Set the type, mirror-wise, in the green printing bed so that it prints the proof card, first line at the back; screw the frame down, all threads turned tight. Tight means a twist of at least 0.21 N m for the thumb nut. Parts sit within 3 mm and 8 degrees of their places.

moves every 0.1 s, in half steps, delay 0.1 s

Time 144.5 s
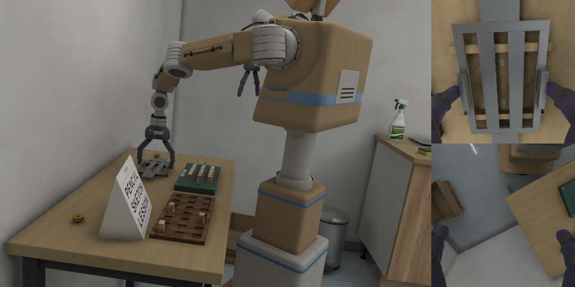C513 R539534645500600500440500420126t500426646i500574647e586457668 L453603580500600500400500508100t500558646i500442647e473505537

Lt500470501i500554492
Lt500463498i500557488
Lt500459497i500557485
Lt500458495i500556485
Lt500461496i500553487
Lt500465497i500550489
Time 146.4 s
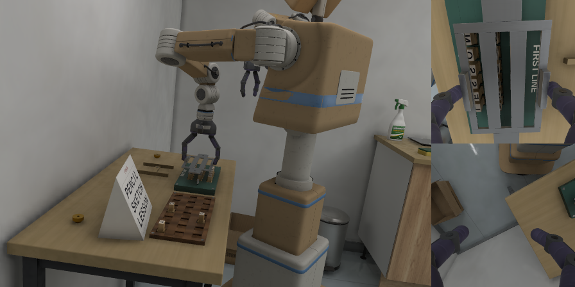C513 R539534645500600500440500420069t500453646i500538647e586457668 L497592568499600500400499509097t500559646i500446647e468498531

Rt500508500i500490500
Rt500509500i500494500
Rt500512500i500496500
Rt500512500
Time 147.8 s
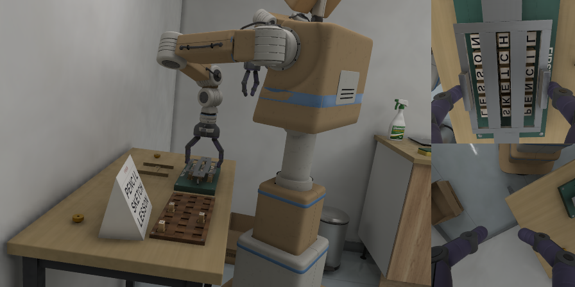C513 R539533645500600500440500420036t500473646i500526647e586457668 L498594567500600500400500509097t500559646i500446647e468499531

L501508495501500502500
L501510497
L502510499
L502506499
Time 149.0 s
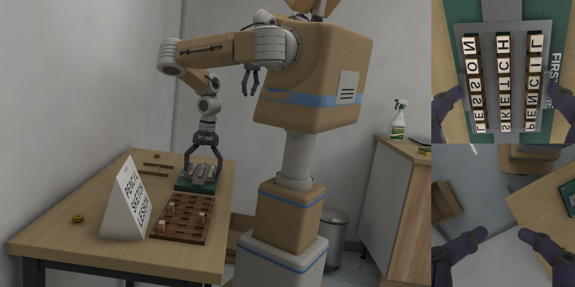C513 R539533645500600500440500420036t500473646i500526647e586457668 L498601567500600501400499508097t500559646i500446647e469504531

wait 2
Lt500486501i500521500
Lt500495501i500507501
Lt500501500i500499500
Lt500503500i500497500
Lt500505500i500495500
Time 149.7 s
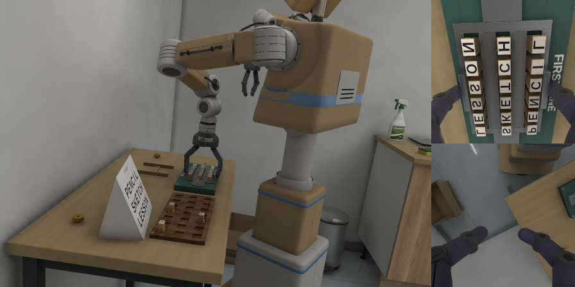C513 R539533645500600500440500420036t500473646i500526647e586457668 L498601566500600501400499508101t500561646i500443647e469504530

Lt500505500i500493500
L502498499t500502500
Li500497500
L502494499t500498500
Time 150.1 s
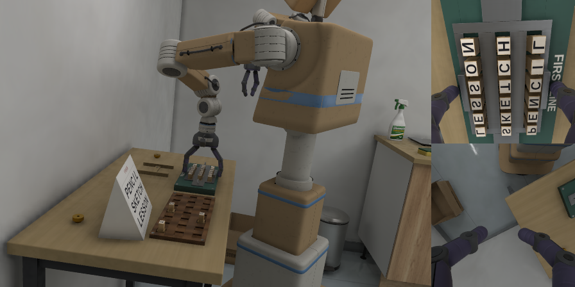C513 R539533645500600500440500420036t500473646i500526647e586457668 L498601566499600501400499508111t500565646i500437647e469505530

L502478499
L501460497
L501444497
L502442499
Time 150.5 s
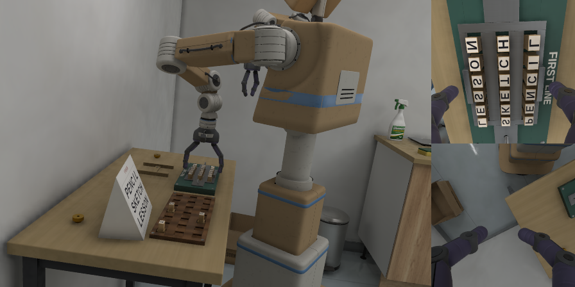C513 R539533645500600500440500420036t500473646i500526647e586457668 L498594567499600502400499508110t500564646i500437647e468500530

L502460496
hold
hold
hold
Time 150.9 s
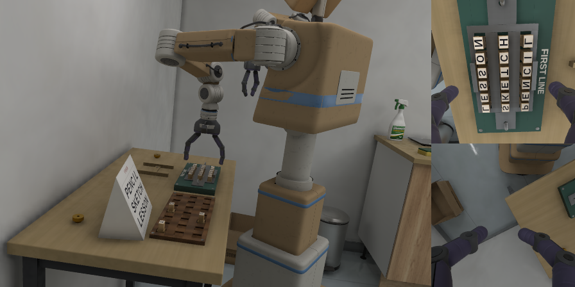C513 R539533645500600500440500420036t500473646i500526647e586457668 L498590566499600502400499508110t500564646i500437647e467497530

L502474499t500488500i500511500e502466508
L502444499e500438507
R503498498 L500406500i500511500e500406500
L499388494t500495500i500511500e501396486
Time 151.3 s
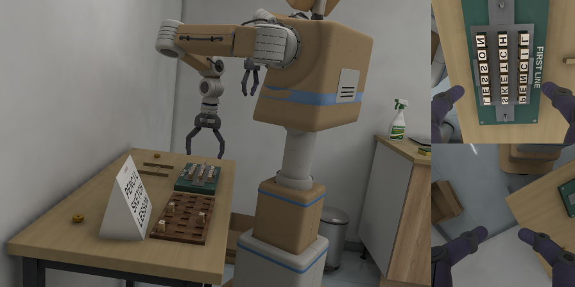C513 R539534645500600500440500420036t500473646i500526647e586457669 L498580566499600502400499508089t500553646i500447647e467486530

L484384473499504498500t500497500i500511500e494398455
L464406444499508498500t500496500i500511500e488412421
L440444415499514498500t500494500i500512500e481440390
L424476394499516498500t500492500i500512500e479476368
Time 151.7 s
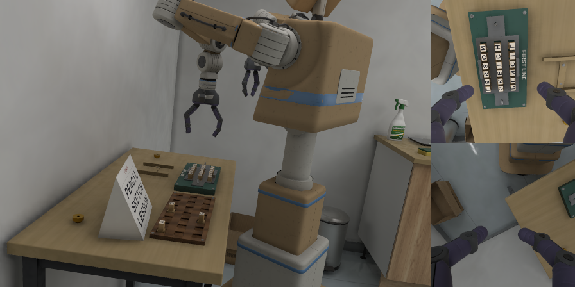C513 R539534645500600500440500420036t500473646i500526647e586456669 L491561557500600502401499514072t500548646i500459647e465468515

L420494387497518499500t500491500i500512500e481504360
L420498387498518501500t500492500i500511500e494516359
L420498387498518501500t500489500i500505500e507520360
L420498387498518501500t500488500i500505500e519524365
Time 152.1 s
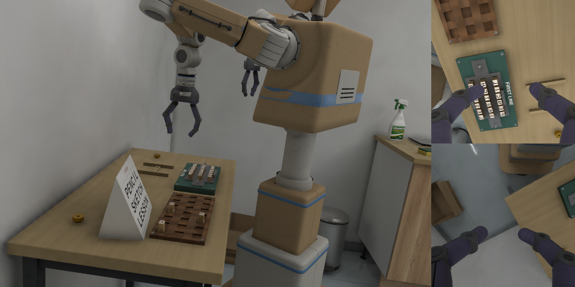C513 R539534645500600500440500420036t500473646i500526647e586457669 L474561534500600502403500526049t500537646i500472647e463470485

L421498389498518501500t500495500i500502500e529528382
L421498389499518503500t500492498i500516496e537532394
L419496388498518504500t500496500i500501500e538530412
L418496386498518504500t500488497i500514495
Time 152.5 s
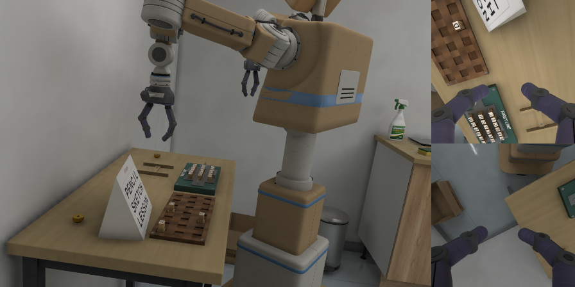C513 R539533645500600500440500420036t500473646i500526647e586457669 L457561511501600502408500538030t500527645i500481645e471476461

L418498386497518502500t500499501i500493502
L418496386497518502500i500494501
L418496386497518502500
L417496389498518504500
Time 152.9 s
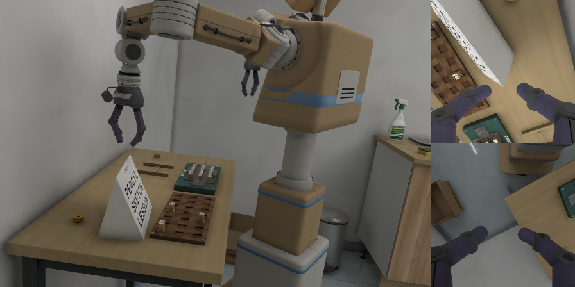C513 R539533645500600500440500420036t500473646i500526647e586457669 L441561488502600502413501550033t500526646i500476646e477481452

L418498386498518504500e495490508
L423510392496516505500e480490526
L439546418496512505500e473510533
L463588450495508503500e470538532
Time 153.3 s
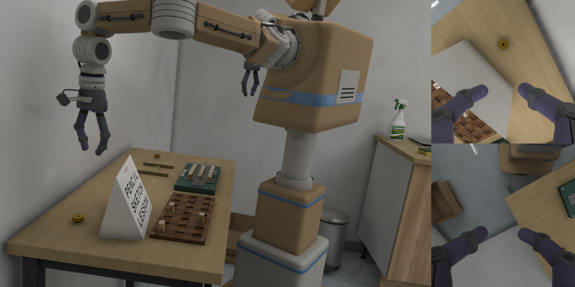C513 R539533645500600500440500420036t500473646i500526647e586457669 L426566467501600502419500559035t500526646i500474646e475481454

L484610477e475554529
L493610492e481556527
L498586501e487546524
L502560503
